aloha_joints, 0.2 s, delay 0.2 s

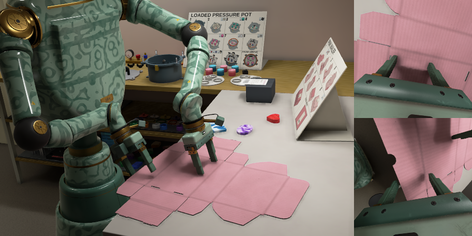R joints 40 28 -94 113 35 -103 34, 335 -78 792, 51 0 -86, 86 3 51, 80. L joints 76 10 -114 74 78 -66 102, 499 46 797, 27 1 -96, 4 -100 0, 80. Torso joints 382. Base. Camera 1154 -1006 1480, -54 75 -38, 83 55 -8
[1.328, 0.170, -1.997, 1.297, 1.353, -1.150, 1.778, 0.73, 0.704, 0.485, -1.649, 1.977, 0.608, -1.797, 0.598, 0.73, 0.382, 0.000, 0.000, 0.000]

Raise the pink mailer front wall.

[1.296, 0.159, -1.997, 1.247, 1.336, -1.117, 1.746, 0.73, 0.699, 0.492, -1.656, 1.992, 0.528, -1.804, 0.609, 0.73, 0.382, 0.000, 0.000, 0.000]
